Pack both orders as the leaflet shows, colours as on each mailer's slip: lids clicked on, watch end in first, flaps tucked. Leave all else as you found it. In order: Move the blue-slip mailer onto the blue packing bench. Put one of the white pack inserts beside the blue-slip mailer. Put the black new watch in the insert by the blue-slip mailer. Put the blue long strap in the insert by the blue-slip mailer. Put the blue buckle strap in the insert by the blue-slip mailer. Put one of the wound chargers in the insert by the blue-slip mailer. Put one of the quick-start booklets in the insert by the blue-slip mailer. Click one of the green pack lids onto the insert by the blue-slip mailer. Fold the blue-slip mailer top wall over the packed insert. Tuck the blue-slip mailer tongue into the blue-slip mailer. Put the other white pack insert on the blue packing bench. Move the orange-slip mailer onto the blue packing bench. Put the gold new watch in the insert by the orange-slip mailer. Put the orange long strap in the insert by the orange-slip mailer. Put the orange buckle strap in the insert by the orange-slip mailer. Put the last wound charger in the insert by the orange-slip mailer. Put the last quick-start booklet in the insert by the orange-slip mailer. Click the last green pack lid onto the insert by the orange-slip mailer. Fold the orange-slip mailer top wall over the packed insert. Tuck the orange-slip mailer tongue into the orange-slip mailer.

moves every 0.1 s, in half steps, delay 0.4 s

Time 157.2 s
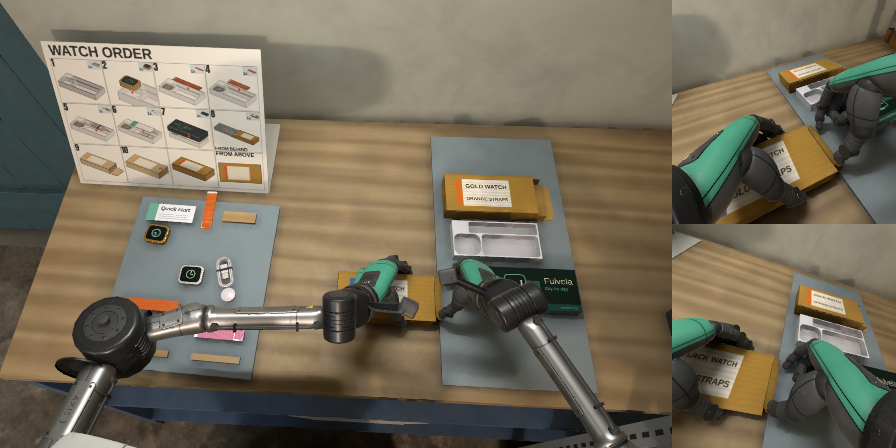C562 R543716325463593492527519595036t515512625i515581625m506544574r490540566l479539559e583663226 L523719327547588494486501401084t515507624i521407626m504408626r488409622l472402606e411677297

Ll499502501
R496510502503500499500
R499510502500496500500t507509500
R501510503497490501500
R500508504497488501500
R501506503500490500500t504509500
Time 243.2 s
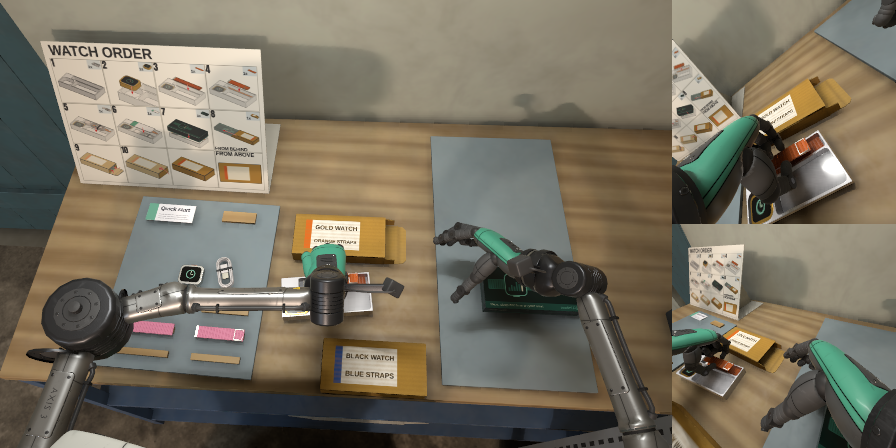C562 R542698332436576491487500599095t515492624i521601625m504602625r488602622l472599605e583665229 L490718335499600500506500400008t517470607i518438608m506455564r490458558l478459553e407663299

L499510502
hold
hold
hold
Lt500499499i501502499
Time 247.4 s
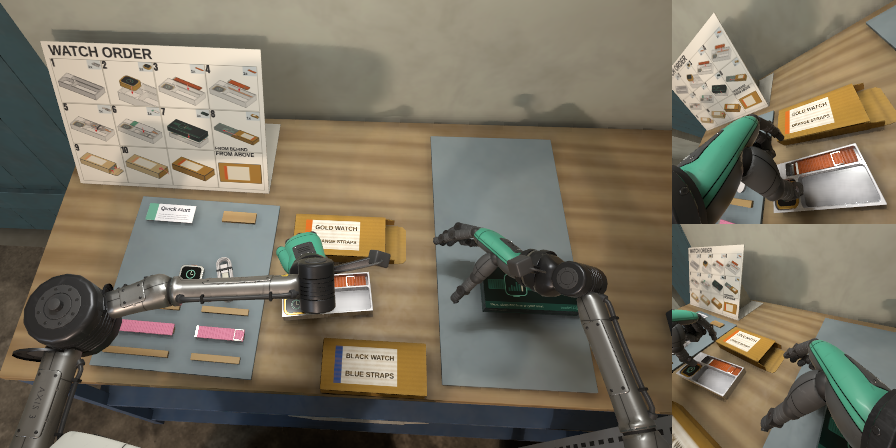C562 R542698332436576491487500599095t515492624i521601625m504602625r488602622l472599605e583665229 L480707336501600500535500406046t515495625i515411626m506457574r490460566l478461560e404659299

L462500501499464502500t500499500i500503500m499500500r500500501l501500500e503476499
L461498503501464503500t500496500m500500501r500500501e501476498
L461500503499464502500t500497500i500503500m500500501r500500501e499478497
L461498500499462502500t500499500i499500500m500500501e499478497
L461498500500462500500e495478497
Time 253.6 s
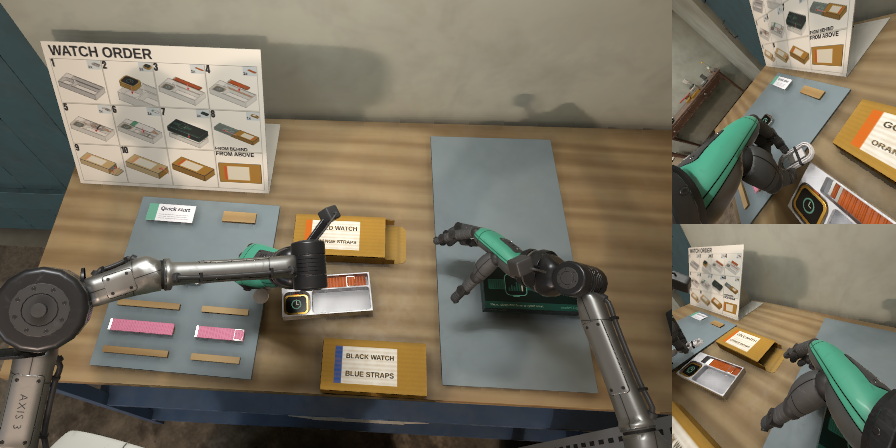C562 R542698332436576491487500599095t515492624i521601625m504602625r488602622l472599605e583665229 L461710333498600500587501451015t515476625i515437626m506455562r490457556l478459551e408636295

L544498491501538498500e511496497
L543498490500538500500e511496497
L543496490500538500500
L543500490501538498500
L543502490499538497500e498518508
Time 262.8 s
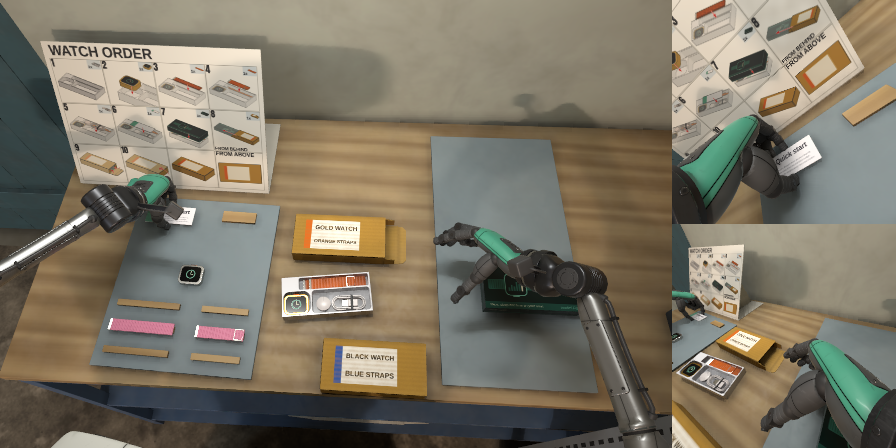C562 R542698332436576492487500599095t515492624i521601625m504602625r488602622l472599605e583665229 L404721375500600501490501401026t514485624i515432625m506456574r490460566l479461559e354652283

L532446481m500500497r500500497l500500498e504472498
L564466465500498500500e511476504
L590486452500496500500m500500497r500499498l500499498e523478513
L597498447500494500500
L599496448500494500500
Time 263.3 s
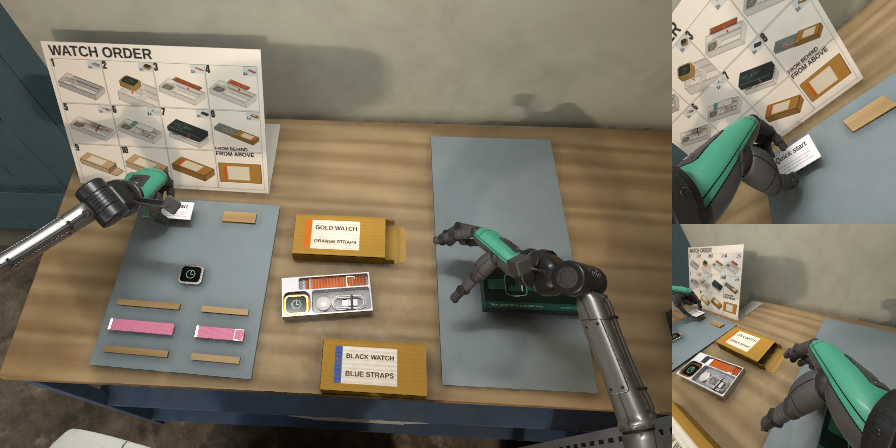C562 R542698332436576491487500599095t515492624i521601625m504602625r488602622l472599605e583665229 L406713374500600501490501401023t514482625i515432626m506456568r490460561l479461555e353650282

L597502447497496501500m500499499r499499499l500499499
L597500447498496499500e550488529
L598500446500494500500e558482528
L598500446e566484529
L600498447500496500500
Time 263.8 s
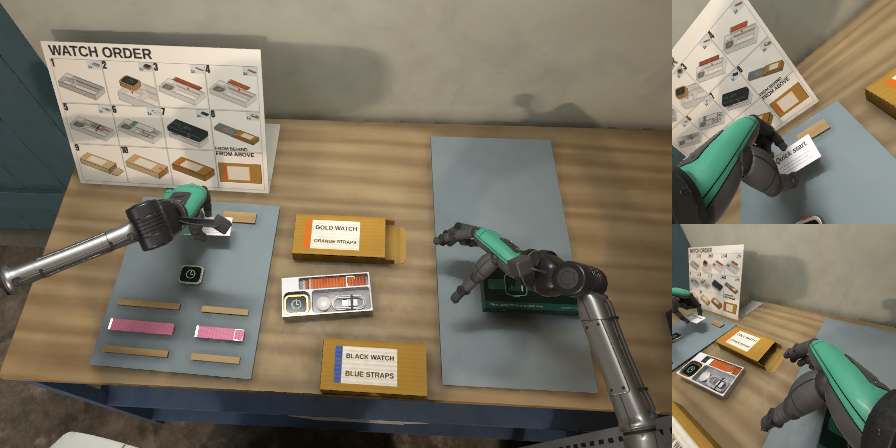C562 R542698332436576491487500599095t515492624i521601625m504602625r488602622l472599605e583664229 L430710360500600502494502400023t514482625i515432625m507456565r490459558l479460553e359645285

L597500447498494499500
L597502447e581496523
L597498447500496500500e589492518
L597498447500494500500e587494513
L597500447
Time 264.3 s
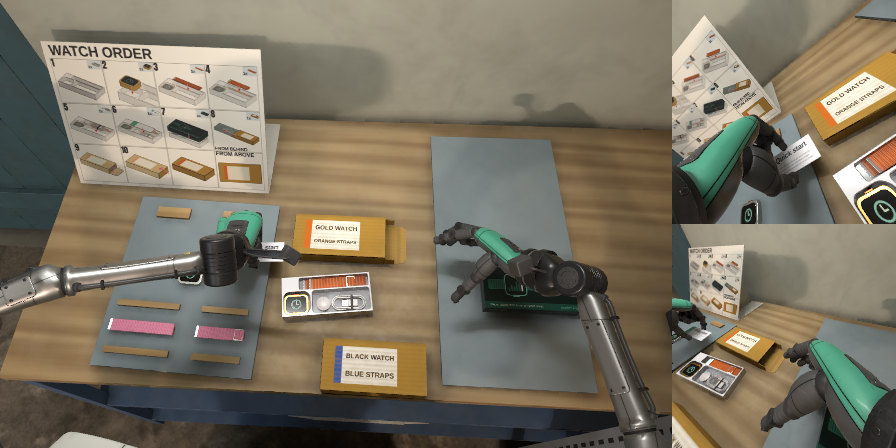C562 R542698332436576492487500599095t515492624i521601625m504602625r488602622l472599605e583664229 L456710346500600502499502400024t514482625i515432625m507455564r490459558l478459552e375641292

L594500448500496500500
L579510455500496500500
L556526470
L532528484500498500500e536510498
L511514493
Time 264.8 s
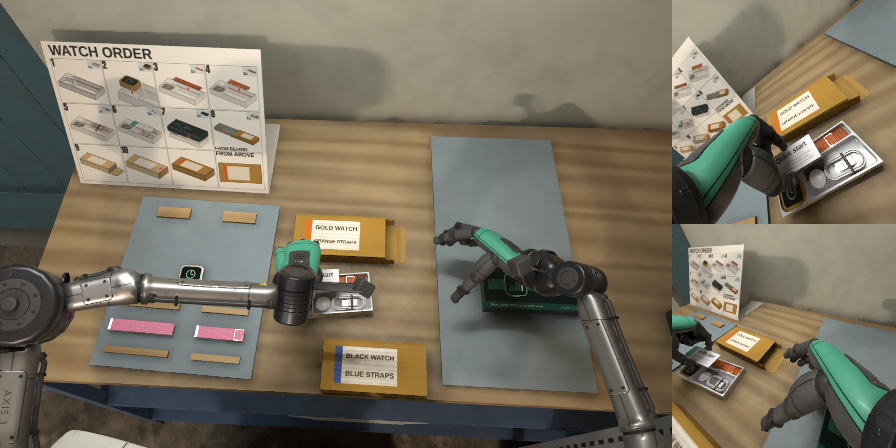C562 R542698332436576491487500599095t515492624i521601625m504602625r488602622l472599605e583665229 L483710332500600501503501400024t514482625i515432625m507455564r490459558l478459552e398641297

L502502497
hold
hold
L498502503502500501500
L499506506501498503500
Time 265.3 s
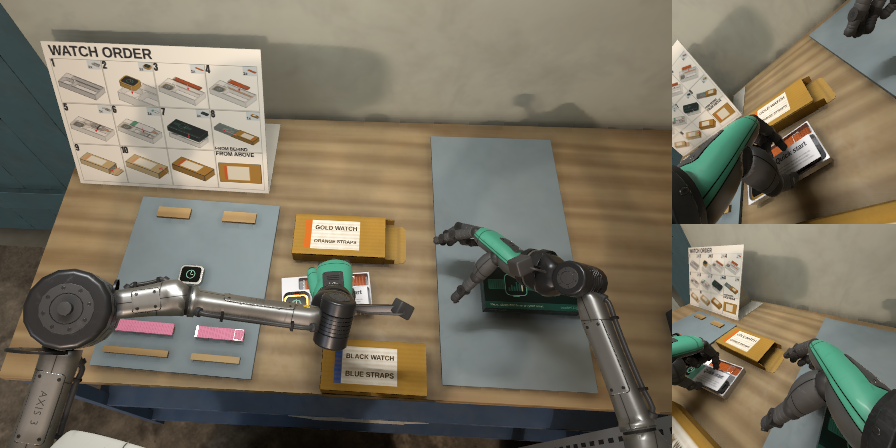C562 R542698332436576491487500599095t515492624i521601625m504602625r488602622l472599605e583665229 L493715325499600501505501400024t514482625i515432625m507455564r490459558l478459552e412644296

L500508504501498503500
L499508502t500491498r500499500
L500506500
hold
hold
hold
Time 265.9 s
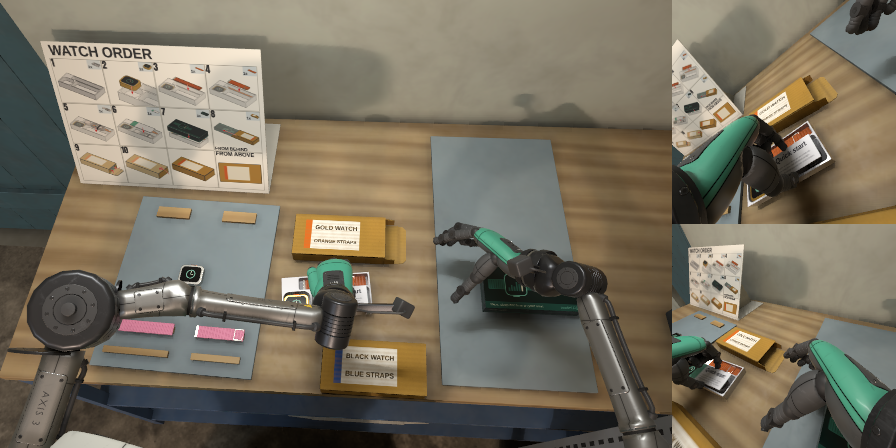C562 R542698332436576491487500599095t515492624i521601625m504602625r488602622l472599605e583665229 L493715326498600501506501400024t514482625i515432625m507455564r490459558l478459552e413644296

L501498498
Le496508502
L501498498
hold
hold
hold
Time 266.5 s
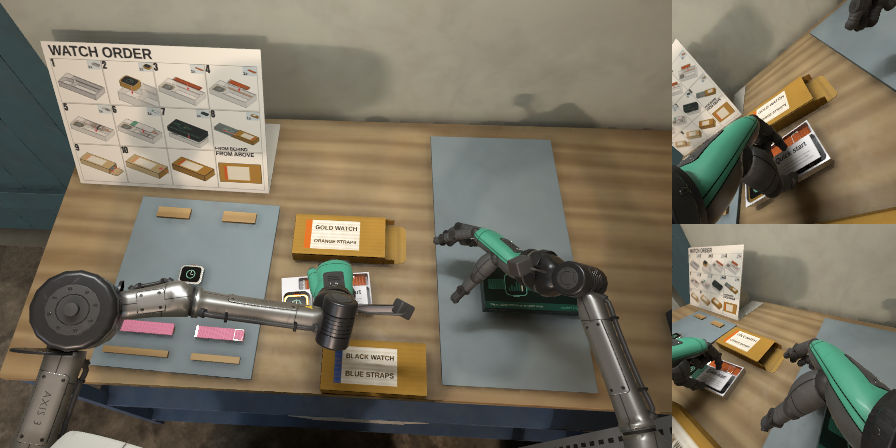C562 R542698332436576491487500599095t515492624i521601625m504602625r488602622l472599605e583665229 L493717326498600502506502400024t514482624i515432626m507455564r490458558l478459552e413645296

Rt500501500r500499500 Lt500493500i501506499
Rm500499500 Lt500498500i500502500
Lt500501500i500499500
Li500499500
Lt500502500i500498500
Lt500502500i500498500
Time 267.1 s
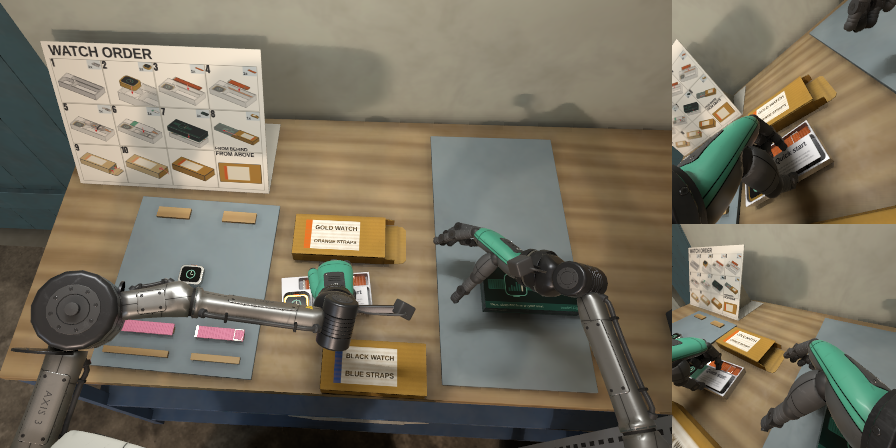C562 R542698332436576492487500599095t515492624i521601625m504602625r488602622l472599605e583665229 L493716326498600502506502400024t514482624i515432626m507455564r490458558l478459552e413646297

Lt500505500i500494500m500500502r500500501l500500501
Lt501502500i500493500m500501505r500500503
Lt501500500m500501507r500500504l501503503
Lt501497500r500500504l501502504
R505498499499500497500 L500498500m500500504r500500502
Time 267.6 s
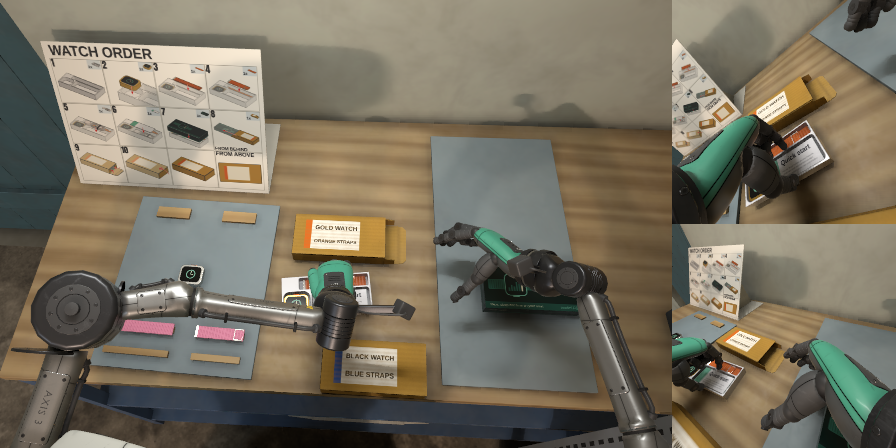C562 R542698332436576491487500599094t515493624i521601625m504601625r488601622l472599605e583665229 L493716326498600502506502400028t514485624i515428626m507455564r490458558l478459552e413646297

R529498498502504485500 L500486500m500500503r500500502l500500502
R556496495505508471500 L500470500r500500502l500500502
R568494493505510464500 L499446497
R568494493503510463500 L496430500r500501501l500500502
R569496496503510463500 L471430506501504491500r500501501
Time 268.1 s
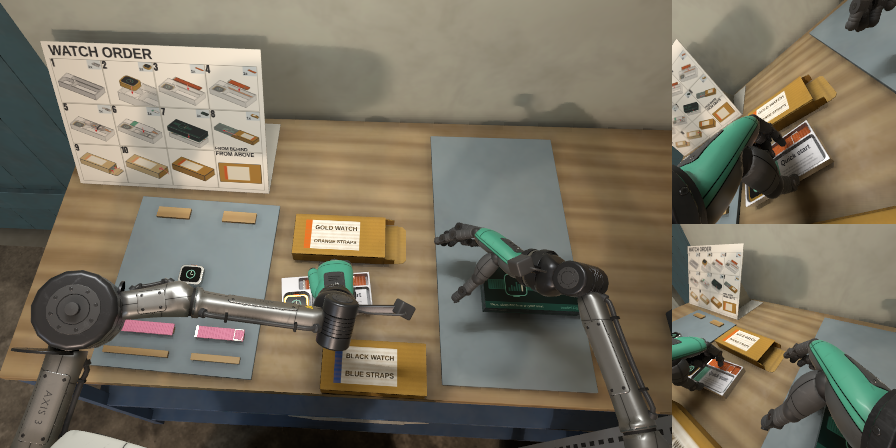C562 R543698332438578492488501599094t515493624i521601625m504601625r488601622l472599605e583665229 L493716326498600502506502400031t515485624i515422626m507456572r490458562l479461557e413646297

R566496497502510464500 L445440515499510481500
R565496496500510463500 L419464520499514474500r500501501e367492495
R564498497500508463500 L402486522499516469500
R566506497500508463500 L395498523497516466500
R562518496499508465500 L396502525495516465500
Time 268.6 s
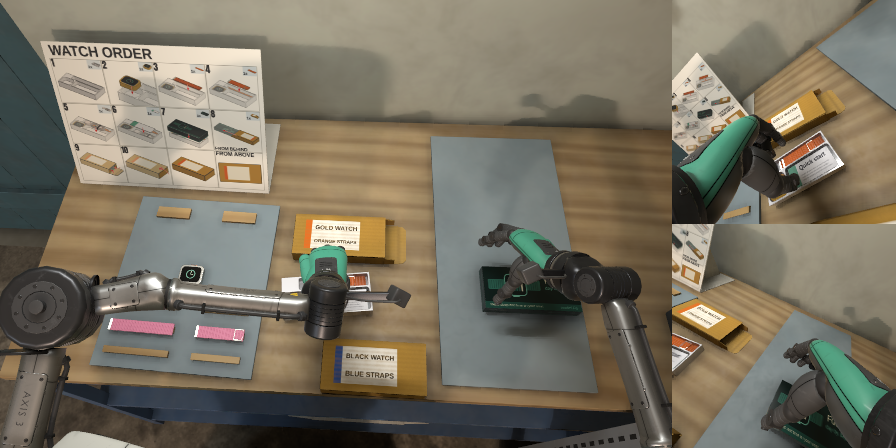C562 R563698331466594499497500600094t515493624i521601625m504601625r488601622l472599605e583662225 L490701327503600502504502400030t515484624i515422626m507456574r490459565l478461559e408640296

R541538496501506475500 L397502526497516466500e359544436
R520552498500504488500 L397502526496516467500e375542424
R505536499 L396502525492516466500e396542420
R501514498 L395504527492516466500e415538419
R500500500501500498500 L396502528492514466500
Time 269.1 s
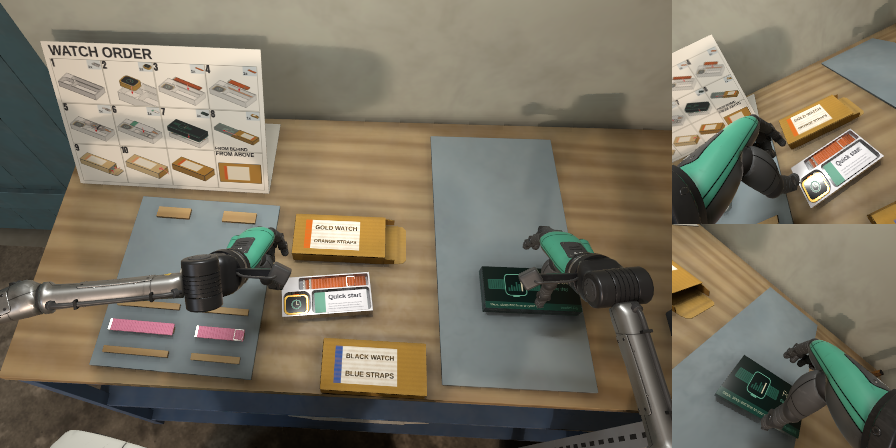C562 R581701330497600500505501600094t515493624i521601625m504601625r488601622l472599605e583660223 L465698334532595497490501401030t515484624i515422626m507456574r490460566l478461559e368646290

L404500526493514468500
L440502516495510481500
L480498507
hold
L503500499
